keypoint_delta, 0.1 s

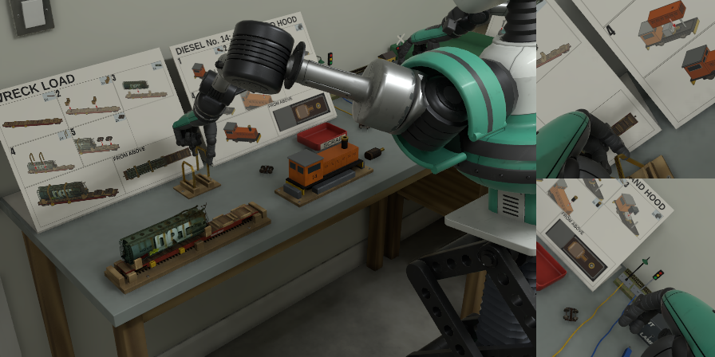R 360 622 1621, -10 99 8, -79 -13 60, 60, tips 15 9 124, 24 84 126, 6 85 125, -10 40 66, -21 39 60. L -166 709 1358, 0 100 -1, 65 -1 -76, 24, tips 15 -20 124, 15 -73 125, 6 -44 68, -10 -40 60, -21 -40 55. Base. Camera 786, -1 50 87, 100 2 0

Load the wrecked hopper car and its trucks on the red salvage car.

R500500500497499502504500497t500500500i500500500m500500500r500500500l501500499 L498464486491500510510499488t501480496i502519495m500500497r500499497l500500499
